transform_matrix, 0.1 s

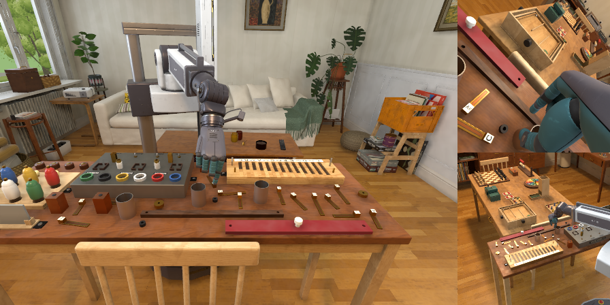R 642 4 93, -8 -8 -99, 97 -24 -6, 12, tips 15 26 122, 15 69 123, 6 36 87, -9 31 78, -19 32 70. Base. Camera 1156 -145 426, -84 31 -44, 34 94 2
matrix: 0.230 0.970 -0.079 0.642 0.969 -0.236 -0.076 0.004 -0.093 -0.059 -0.994 0.093; gripper: 0.012; thumb: 0.015 0.026 0.122; index: 0.015 0.069 0.123; middle: 0.006 0.036 0.087; ring: -0.009 0.031 0.078; little: -0.019 0.032 0.070
base: 0.000 0.000 0.000

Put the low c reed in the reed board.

matrix: -0.140 0.989 -0.038 0.646 0.986 0.136 -0.093 0.007 -0.087 -0.050 -0.995 0.093; thumb: 0.014 0.026 0.123; little: -0.018 0.032 0.070
